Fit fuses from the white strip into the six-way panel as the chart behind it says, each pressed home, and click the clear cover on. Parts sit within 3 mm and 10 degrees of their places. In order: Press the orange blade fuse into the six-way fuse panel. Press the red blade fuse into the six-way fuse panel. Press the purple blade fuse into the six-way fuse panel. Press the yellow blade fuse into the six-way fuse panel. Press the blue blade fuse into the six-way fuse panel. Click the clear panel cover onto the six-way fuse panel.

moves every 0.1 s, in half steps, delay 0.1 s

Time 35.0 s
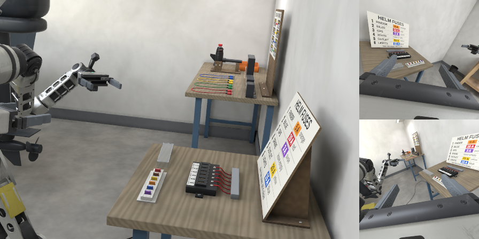C517 R413570473549513586587503450110e337615434 L435581602563507423423492436110e349621618

hold
B501500503
B503500512
B505500524
B507500536
R502500502 L500500502 B510500546
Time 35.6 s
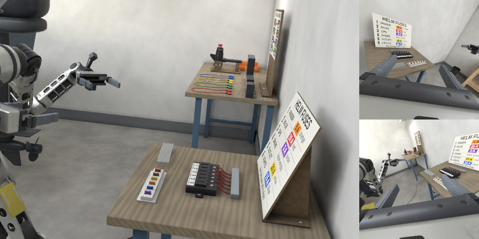C517 R417570476545513588589503454110e341615434 L433581606567507426427492433110e347621618

B512501556
B514501563
B515501569
L498500500 B516501574
B516501577
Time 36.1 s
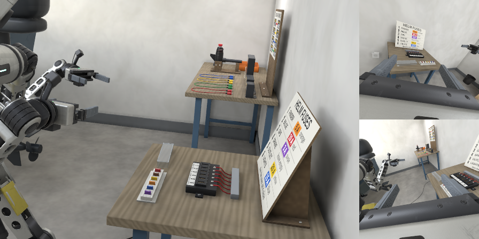C517 R436570495523513596597503476110e370615436 L421581625582507444444492417110e335621617

B516501577
L500500500 B516501575
B516501572
B515501567
B513501560
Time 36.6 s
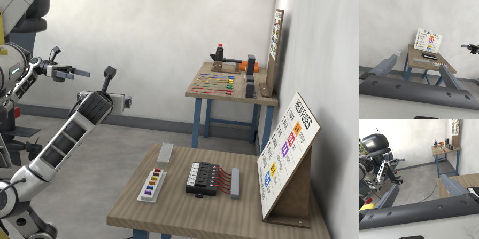C517 R452570524495513599600503505110e406615448 L400581644595507469470492405110e320621612

B511501552
B508501542
L502500500 B506500531
B504500519
R500500498 L502500498 B502500508
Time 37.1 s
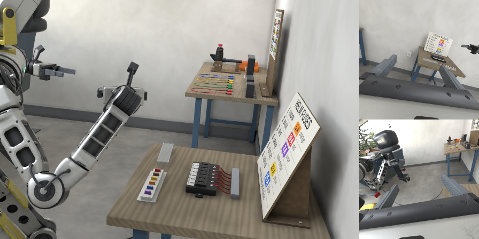C517 R457570542479513597598503521110e426615461 L386581652599507485486492401110e312621606

R500500498 L502500498
hold
hold
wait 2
R500502502498500502500
R497504508493500503500
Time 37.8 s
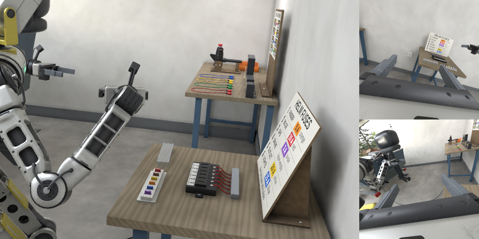C517 R457570542478513597598503522110e427615462 L386581652599507486486492401110e312621606

R494510513487498506500
R492516521480500509500
R491520525474502511500e526482505
R491526527467504514500e531476508
R491532527461508515500
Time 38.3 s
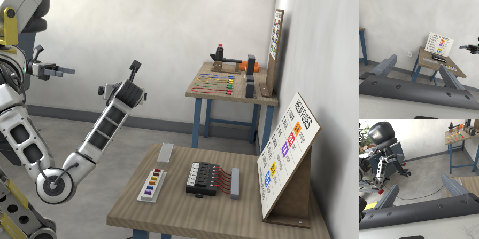C517 R455573547477526594597513520110e431612462 L386581652599507486486492401110e312621606

R493538525456512517500
R498542520452520516500
R506546513449528513500e539452499
R511548504447536511500e539446497
R521548496450544509500e537442497
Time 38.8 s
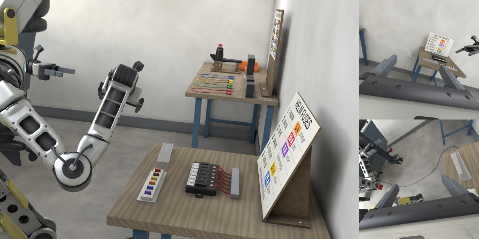C517 R454584553484560578595531496110e441602463 L386581652599507486487492401110e312621606

R531544485453552504500e534440494
R539538475456558498500e531438495
R547530464463564493500e526438492
R553522457470568488500e520438489
R556514451477570484500e516438489
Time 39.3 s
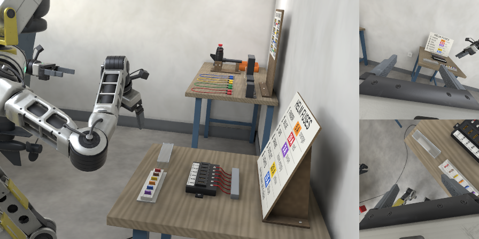C517 R464596548515587546577519439110e450585461 L386581652599507486487492401110e312621606

R556504447484568479500e512442488
R555496445488564476500e508448487
R550488446494560475500e506450491
R546484449499554473500e504452491
R539482450501548474500e501460486
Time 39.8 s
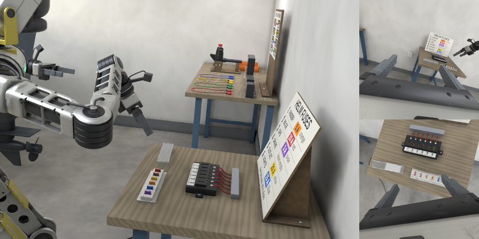C517 R479596534552585512527497404110e453570458 L386581652599507486486492401110e312621606

R532480455504540476500e497468491
R527482462504534478500e499474494
R521486471503526482500e499478494
R514488480502518488500e499484494
R508492489503510492500e499490496
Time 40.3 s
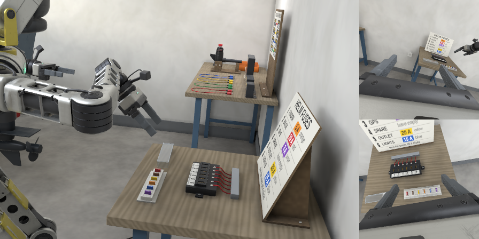C517 R487591522569572492490498401110e453562455 L386581652599507486487492401110e311621606

R503498496
hold
hold
R500502500e500504500 L500502500e499506504
R500512500e500512500 L500512500e499514504
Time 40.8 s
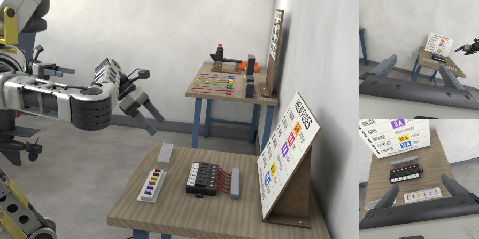C517 R488591521571569490486500401110e453561455 L386582652599507486486492401110e312621606

R500524500e500524500 L500524500e500526502
R500536500e500536500 L500536500e500536500
R500548500e500544500 L500548500e501542496
R500554500e500548500 L500552500e501544492
R500548500e500544500 L500546500e501542496
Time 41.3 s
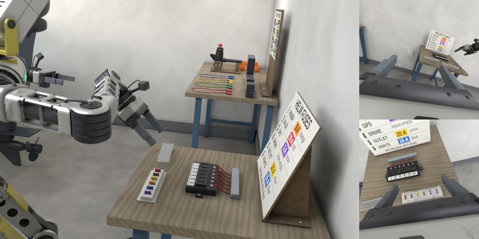C517 R488600521571570490486500401110e453568455 L386591652599507486486492401110e312628605

R500540500e500540500 L500540500e500540500
R500538500e500540500 L500540500e500540500
R500540500e500540500 L500540500e500540500
R500540500e500540500 L500540500e500540502
R500540500e500542500 L500540500e500542502
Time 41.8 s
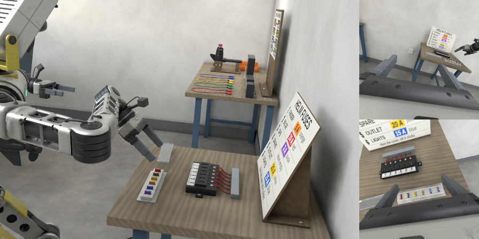C517 R488612521571570490486500401110e453580455 L386603652599507486486492401110e312640605

R500540500e500542500 L500540500e500542502
R500542500e500542500 L500540500e500542502
R500542500e500542500 L500542500e500542500
R500536500e500540500 L500538500e499540504
R500526500e500532502 L500526500e499536508
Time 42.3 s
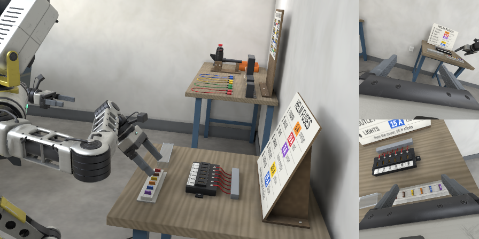C517 R488623521571570490486500401110e453591455 L386614652599507486486492401110e312651605

R500512500e500516502 L500512500e499518508
hold
hold
L500502500
hold
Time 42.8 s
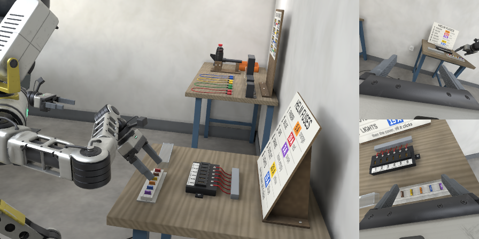C517 R488625521571570490486500401110e453595455 L386616652599507486486492401110e311656606

R500502500500500500460
R500506500500500500460
R498514502500500500460
R497522504500500500460
R497526506500498500463
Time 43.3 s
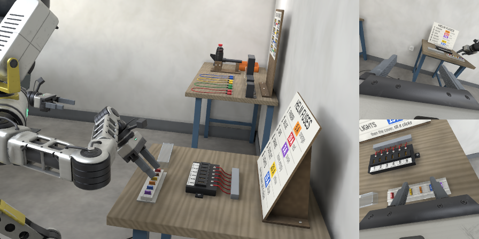C517 R488627521571570490486500401040e453596455 L386616652599507486486492401110e312656606

R497524506
R497520504
R498518502
R498518500
R500516500
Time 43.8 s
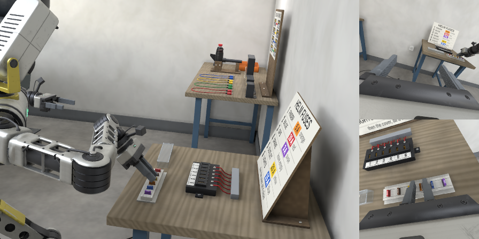C517 R487633522571570490486500401018e453599455 L386616652599507486486492401110e312656606

R500514500
R500508500
R500504500
hold
hold
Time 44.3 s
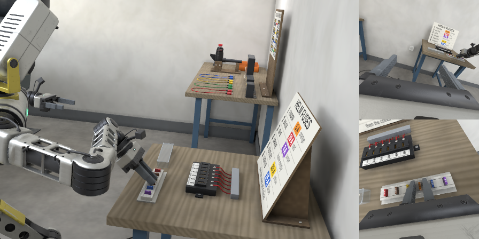C517 R487636522571570490486500401018e453600455 L386616652599507486486492401110e312656606

R500500500500500500482
hold
hold
hold
R500498500
R500492500
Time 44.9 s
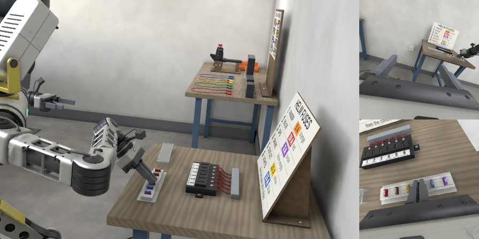C517 R487636522571570490486500401004e453600455 L386616652599507486486492401110e312656606

R500486500
R500478500
R500470502
R510466510
R523466518
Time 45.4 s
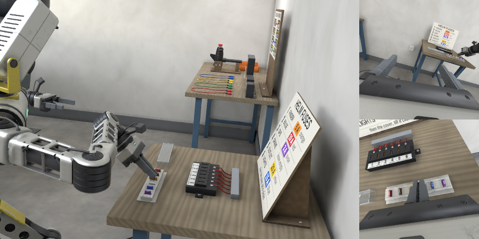C517 R488629523571570491487500401004e453598456 L386616652599507486486492401110e312656606

R541470530
R554474540
R566482551
R575488558500502498500
R578494561e518488570
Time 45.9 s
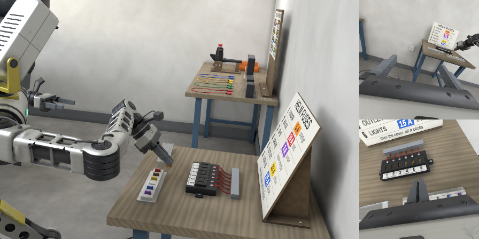C517 R501623533571570490486500401004e457595465 L386616652599507486487492401110e312656606

R578498563
R578502561500500498500
R576506561
R571512557500500498500
R564518550
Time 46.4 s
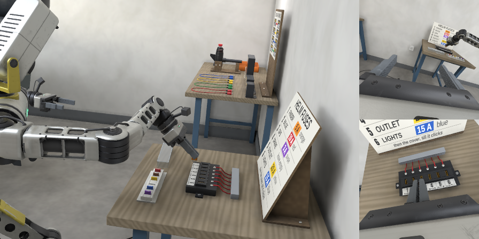C517 R522623550571570489484500401004e460593486 L386616652599507486487492401110e312656606

R552524540500500498500
R537526529
R521520516
hold
hold
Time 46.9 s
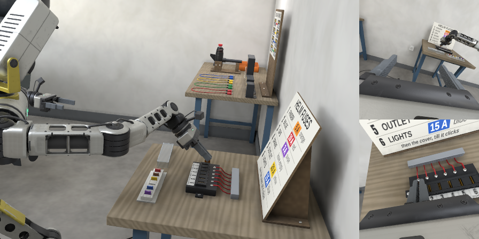C517 R533629558571569488484500401004e458595501 L386616652599507486487492401110e312656606

hold
R495500505
R490500510
R490500508
hold
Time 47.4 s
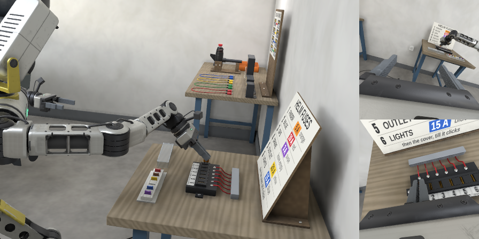C517 R531629559571569489484500401004e458595502 L386616652599507486486492401110e312656606

hold
hold
R500506500
R500512500
R500514500
R500512500
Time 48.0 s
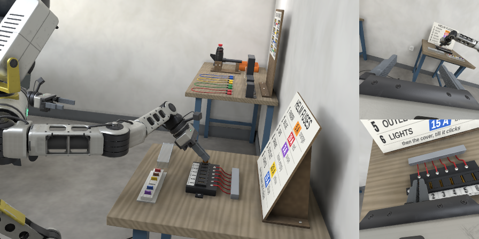C517 R531630559571569489484500401004e458596502 L386616652599507486486492401110e312656606

R500516500
R500522500
R500528500
R500534500
R500528500
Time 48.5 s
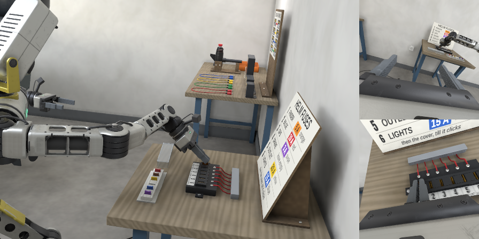C517 R531632559572568489484500401004e458597502 L386616652599507486486492401110e312656606

R500524500
R500514500
R500502500
R500500500
hold
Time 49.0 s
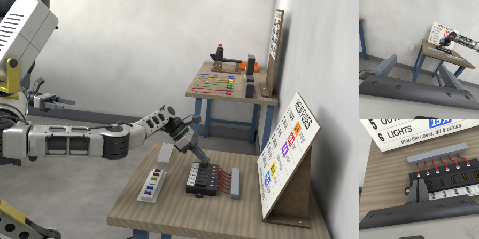C517 R531632559572569489484500401004e458597502 L386616652599507486486492401110e312656606

hold
hold
R500500500500500500514
hold
hold
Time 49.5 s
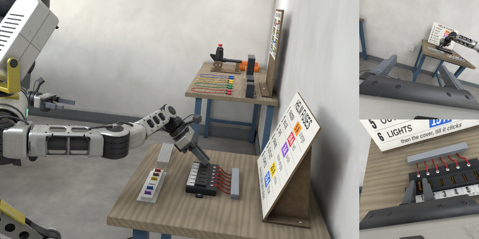C517 R531632559571569489484500401018e458597502 L386616652599507486486492401110e312656606

hold
R500492500
R500480500
R491472496
R473470491
R456472486500498500500
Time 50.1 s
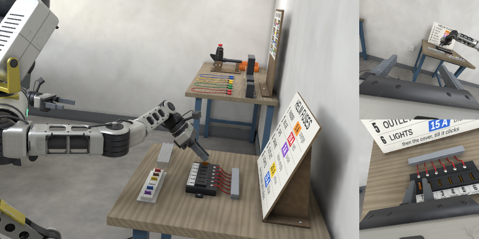C517 R530628559571569489484500401018e458595501 L386616652599507486486492401110e312656606

R440476481
R431482477
R429488475
R429496475500500502500
R429504477
